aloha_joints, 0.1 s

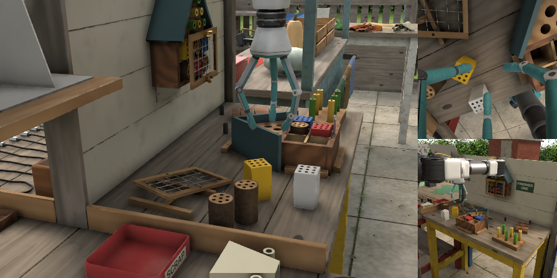R joints 89 43 -90 96 -91 89 44, 516 -139 998, -1 1 -100, -99 -16 0, 61, tips 0 -37 200, 32 18 200, -32 19 200. Torso joints 420. Base. Camera 738 821 1310, -9 -94 -34, -99 10 -2
[1.549, 0.748, -1.573, 1.671, -1.594, 1.548, 0.763, 0.35, 0.000, -0.037, 0.200, 0.032, 0.018, 0.200, -0.032, 0.019, 0.200, 0.420, 0.000, 0.000, 0.000]

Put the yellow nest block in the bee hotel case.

[1.518, 0.588, -1.583, 1.516, -1.624, 1.524, 0.744, 0.35, 0.000, -0.037, 0.200, 0.032, 0.018, 0.200, -0.032, 0.019, 0.200, 0.420, 0.000, 0.000, 0.000]
